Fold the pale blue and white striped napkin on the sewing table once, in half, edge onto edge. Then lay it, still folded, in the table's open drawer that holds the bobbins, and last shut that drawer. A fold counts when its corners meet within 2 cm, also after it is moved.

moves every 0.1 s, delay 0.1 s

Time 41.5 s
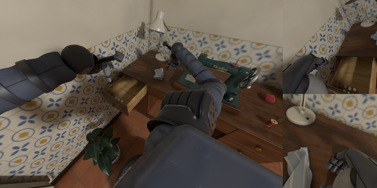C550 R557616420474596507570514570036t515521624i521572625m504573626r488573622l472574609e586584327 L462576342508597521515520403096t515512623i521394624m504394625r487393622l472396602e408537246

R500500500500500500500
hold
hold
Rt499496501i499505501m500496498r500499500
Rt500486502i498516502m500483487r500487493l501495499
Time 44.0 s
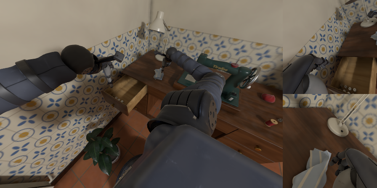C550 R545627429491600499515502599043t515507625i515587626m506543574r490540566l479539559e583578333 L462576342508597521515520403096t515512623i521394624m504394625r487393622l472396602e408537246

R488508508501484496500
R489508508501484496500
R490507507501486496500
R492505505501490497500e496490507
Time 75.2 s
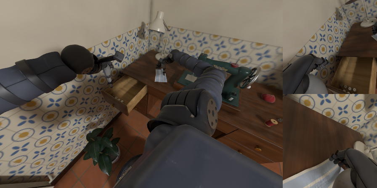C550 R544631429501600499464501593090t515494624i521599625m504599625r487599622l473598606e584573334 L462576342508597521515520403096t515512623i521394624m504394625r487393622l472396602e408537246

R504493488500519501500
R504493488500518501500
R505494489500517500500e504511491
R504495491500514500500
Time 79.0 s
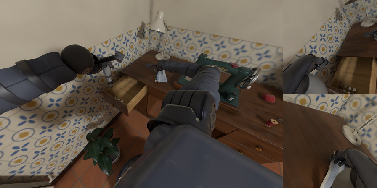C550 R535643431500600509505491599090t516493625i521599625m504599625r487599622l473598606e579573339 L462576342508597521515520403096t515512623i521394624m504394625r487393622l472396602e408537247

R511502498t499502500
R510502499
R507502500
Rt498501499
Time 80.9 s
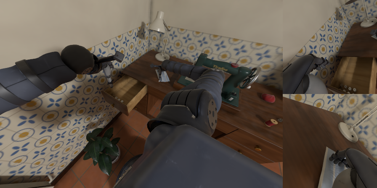C550 R542643430500600510505491599089t514495625i521599625m504599625r487599622l473598606e583575335 L462576342508597521515520403096t515512623i521394624m504394625r487393622l472396602e408537246

R500494500
R500487499
R502480494499500500500
R506477488498500500500t501499499
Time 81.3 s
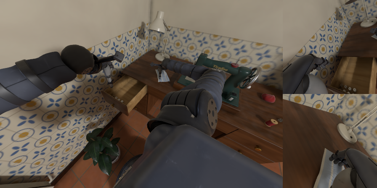C550 R542638428500600509505491599089t514495625i521599625m504599625r487599622l473598606e584575333 L462576342508597521515520403096t515512623i521394624m504394625r487393622l472396602e408537246

R512478478496500500500
R515480472494500500500e514514477
R514485475494500500500e510513481
R509491482495500500500
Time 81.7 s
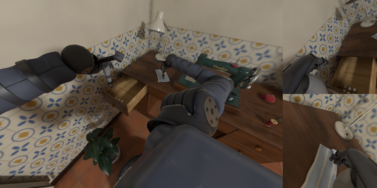C550 R548630418500600502505498600090t515494624i521599625m504599625r487599622l473598606e590580325 L462576342508597521515520403096t515512623i521394624m504394625r487393622l472396602e408537246

R504496491
hold
hold
hold
Rt502510501i500493501m500491500r500491501l498497501
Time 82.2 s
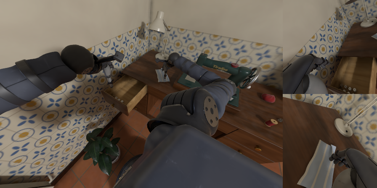C550 R549629416500600499505501600090t515494624i521599625m504599625r487599622l473598606e591580323 L462576342508597521515520403096t515512623i521394624m504394625r487393622l472396602e408537246

Ri501491501r498491501l498492503
Rt501509500i503492501m498496502r497491501l498492503
Rt501507500i502494501m498496502r497492501l498492503
Ri501495501m499496502r498493501l498495502
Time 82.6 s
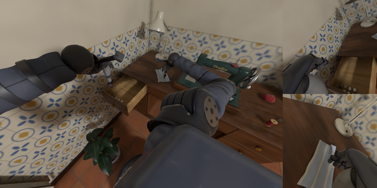C550 R549629416500600499505501600070t517505625i524589627m502591627r485588623l471585610e591580323 L462576342508597521515520403096t515512623i521394624m504394625r487393622l472396602e408537246

Ri500495501m500496502r500493500l498496501
Ri500494501m500495502r501493500l498496501
Ri499494501m500494501r501493500l497499500
Ri499493500m500493500r501494500l497500500
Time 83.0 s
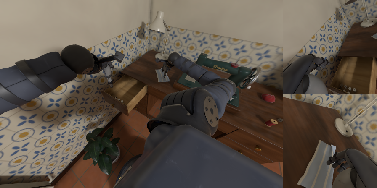C550 R549629416500600499505501600060t517508625i523582628m502584629r485579624l468579612e591580323 L462576342508597521515520403096t515512623i521394624m504394625r487393622l472396602e408537246

Ri499492500m501493500r500494500
Ri500492500m501493500r500494500
Ri500494500m501493500r501494500
Ri499493500m500493500r501494500
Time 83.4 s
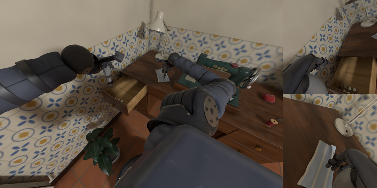C550 R549629416500600499505501600050t517508625i523572628m503575629r485571624l467579612e591580323 L462576342508597521515520403096t515512623i521394624m504394625r487393622l472396602e408537246

R501500501500503500500i499493499m500493499r501494500
R502500502500507500500i499492499m500493499r501494499
R504500504500511500500i500492499m500493499r501494499
R505501506500515500500i500494499m500494499r501494499
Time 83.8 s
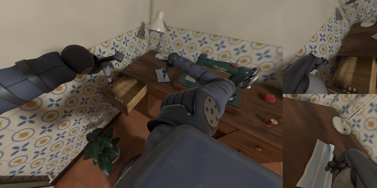C550 R549629417500600499512501599042t517508625i522564627m503568628r487564623l467579612e590580324 L462576342508597521515520403096t515512623i521394624m504394625r487393622l472396602e408537246

R506502507500517500500i499493499m501493499r501494499
R506502507499518500500i499495499m501493499r500495499
R506501507499519500500m501493498
R506501507500519500500
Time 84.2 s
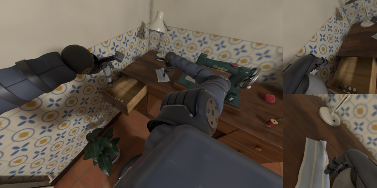C550 R552630420499600499538502593034t517508625i521556626m504559627r487557622l467579612e587579328 L462576342508597521515520403096t515512623i521394624m504394625r487393622l472396602e408537246

R506501507500518500500m500498499e491491514
R506501507500518500500e491488515
R506501507500519500500
R506502507500519500500
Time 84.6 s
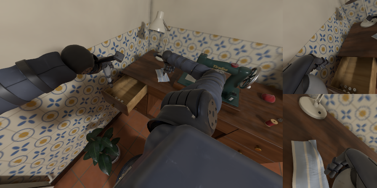C550 R555630423499600499565502576032t517508625i521556626m504556625r487557622l467579612e582574336 L462576342508597521515520403096t515512623i521394624m504394625r487393622l472396602e408537246

R505501507500519500500
R505501507499518500500
R505501507499517500500
R505501506500515500500
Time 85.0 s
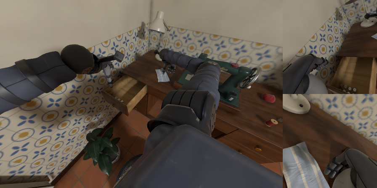C550 R557631426498600498581503558032t517508625i521556626m504556625r487557622l467579612e578570341 L462576342508597521515520403096t515512623i521394624m504394625r487393622l472396602e408537246

R506500505500514500500e486492512
R506500505500514501500e487509507
R505501505500513501500e486520505
R504503505500514500500
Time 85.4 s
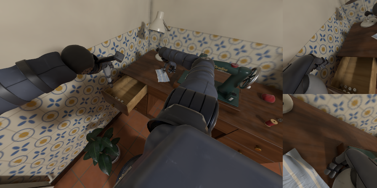C550 R560631429497600499592503539032t517508625i521556626m504556625r487557622l467579612e572567346 L462576342508597521515520403096t515512623i521394624m504394625r487393622l472396602e408537246

R504502506500516500500
R505502507500517500500
R505503507499517500500
R503507505499514500500
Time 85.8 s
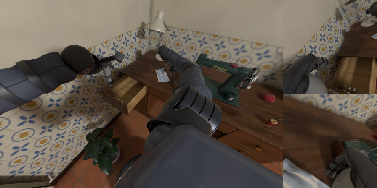C550 R562633432496600499599504512032t517508625i521556626m504556625r487557622l467579612e558577351 L462576342508597521515520403096t515512623i521394624m504394625r487393622l472396602e408537246

R501512503500509500500
R501515501501504499500
R500516501
R500512500
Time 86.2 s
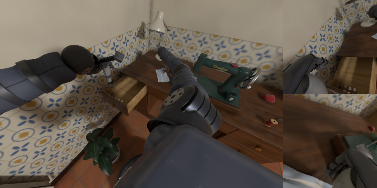C550 R563639433497600499600503504032t517508625i521556626m504556625r487557622l467579612e551580352 L462576342508597521515520403096t515512623i521394624m504394625r487393622l472396602e408537246

hold
hold
hold
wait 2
R498503500
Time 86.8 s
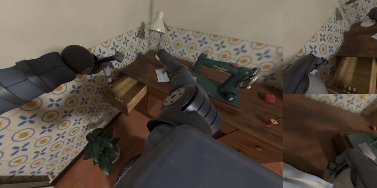C550 R563640433497600499600503504032t517508625i521556626m504556625r487557622l467579612e551580352 L462576342508597521515520403096t515512623i521394624m504394625r487393622l472396602e408537246

R497506500
R496507500
R496506500
R498504499
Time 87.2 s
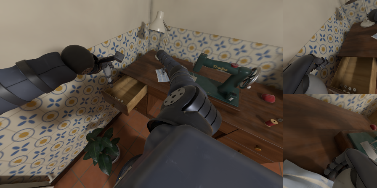C550 R561643433497600499600503504032t517508625i521556626m504556625r487557622l467579612e549581352 L462576342508597521515520403096t515512623i521394624m504394625r487393622l472396602e408537246

hold
R500500500
hold
hold
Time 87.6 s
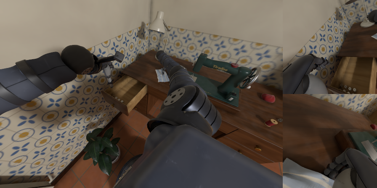C550 R561644433497600499600503504032t517508625i521556626m504556625r487557622l467579612e548582352 L462576342508597521515520403096t515512623i521394624m504394625r487393622l472396602e408537246

hold
hold
R500500499
R500501499
R500501500
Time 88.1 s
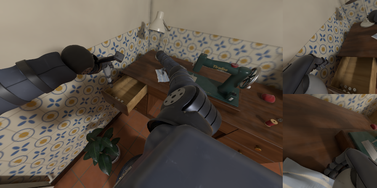C550 R561644432497600499600503504032t517508625i521556626m504556625r487557622l467579612e549582352 L462576342508597521515520403096t515512623i521394624m504394625r487393622l472396602e408537246

hold
Ri501501500
Ri501502500
Ri501503500
Rt501511500
Rt500513501i500502500
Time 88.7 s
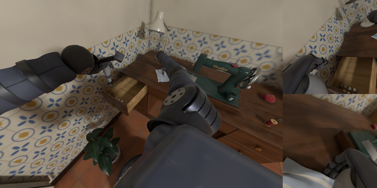C550 R561644433497600499600503504031t518511625i522557625m504556625r487557622l467579612e548582352 L462576342508597521515520403096t515512623i521394624m504394625r487393622l472396602e408537246

Rt500512501i499498500
Rt501511500i498496500
Rt502513499i499496500
Rt502513499i500499500
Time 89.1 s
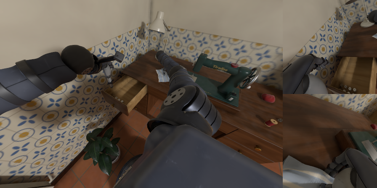C550 R561644433497600499600503504017t518523626i520555625m504556625r487557622l467579612e548582353 L462576342508597521515520403096t515512623i521394624m504394625r487393622l472396602e408537246

Ri501501500
hold
hold
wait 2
Rt495507499i500494500m500495500r500495500l506507497
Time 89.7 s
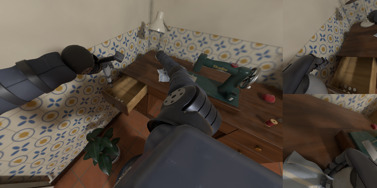C550 R561644433497600499600503504008t520532625i521556626m504556625r487557622l467579612e548582352 L462576342508597521515520403096t515512623i521394624m504394625r487393622l472396602e408537246

Rl506507497
Rt496507499i500493499m500495500r501494500l504506497
Rt499506499i500494498m500494499r501494500l501504498
Rt499505498m500498499l500501498
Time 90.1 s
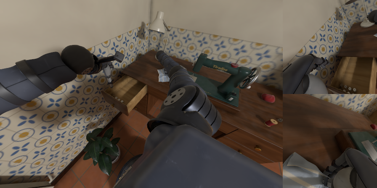C550 R561644433497600499600503504000t516536625i522551626m504551626r488550622l473582611e548582352 L462576342508597521515520403096t515512623i521394624m504394625r487393622l472396602e408537246

Rt500513496i499491497m500496498l500492498
Rt501521492i498487495m500495497l500483498
Rt502524491i498486494m501494497l500478499
Rl500476500
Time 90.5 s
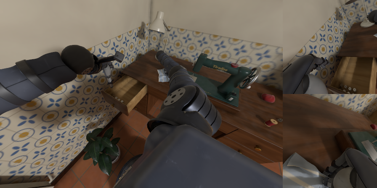C550 R561644433497600499600503504000t516536625i523550626m504551626r488548622l472565609e548582352 L462576342508597521515520403096t515512623i521394624m504394625r487393622l472396602e408537246

hold
hold
hold
R501495500500501503500
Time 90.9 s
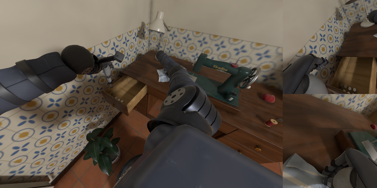C550 R561644433497600499600503504000t517537625i525550626m505551626r488548622l472549610e548582353 L462576342508597521515520403096t515512623i521394624m504394625r487393622l472396602e408537246

R503491500500501506500
R507490500500501508500m500493496
R509493500500500510500
R511498500501500512500
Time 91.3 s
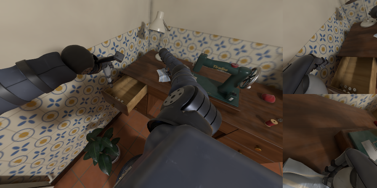C550 R563641433485599499599515503000t517537625i525550626m505552626r488548622l472549610e553579352 L462576342508597521515520403096t515512623i521394624m504394625r487393622l472396602e408537246

R512503500500500513500
R510507500500500511500
R506507500500500507500
R503504500500500503500
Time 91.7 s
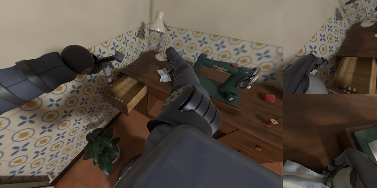C550 R567643432470595499595530503000t517537625i525550626m505552626r488548622l472549610e555578351 L462576342508597521515520403096t515512623i521394624m504394625r487393622l472396602e408537246

hold
hold
R500500499500500500500r500499499
Rt500516494i496493497m500498498r499503500l499505500
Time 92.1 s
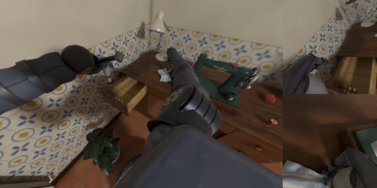C550 R567643433469595499595531503000t517537625i525550626m505552626r488548622l472549610e555578351 L462576342508597521515520403096t515512623i521394624m504394625r487393622l472396602e408537246

Rt499501498i497505500m499507499r499511500l499512501
Rt498491499i497515500m499513499r500515501l500518500
Rt499489500i499516500m500513500r501510499l501513500
Ri499512500r501509499l501506499
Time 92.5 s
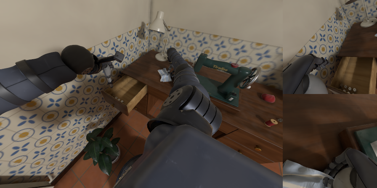C550 R567643433469595499595531503016t515531624i521561625m504564625r487562622l472565610e555578351 L462576342508597521515520403096t515512623i521394624m504394625r487393622l472396602e408537246

Ri500507500m500503500l501504499
Rt500499500i500505500
Ri500505500l500502500
Ri500504501
Ri500504501
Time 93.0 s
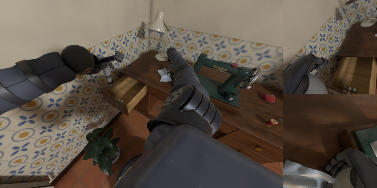C550 R567643433469595500595531503024t515527624i521566625m504566625r488567621l472569609e555578352 L462576342508597521515520403096t515512623i521394624m504394625r487393622l472396602e408537246

hold
R501500500i500504501
R502493500
R502486500
R501482499500497499500i500499500
R500482497501493498500i500497500
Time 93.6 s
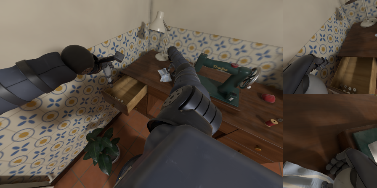C550 R567640433469595499595531503026t515527624i521570626m504566625r488567621l472569609e557577351 L462576342508597521515520403096t515512623i521394624m504394625r487393622l472396602e408537246

R498486495502488497500
R495491493503485496500
R492494492503484496500i500499500
R491495491502483496500
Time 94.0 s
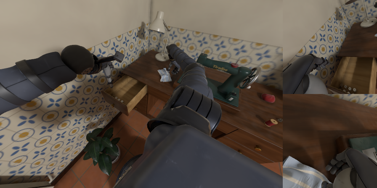C550 R567634431474597498595526519025t515527624i521567626m504567625r488567621l472569609e567575347 L462576342508597521515520403096t515512623i521394624m504394625r487393622l472396602e408537246

R492495491502482495500
R493495491503483495500
R493496491503483496500
R494496492503483496500
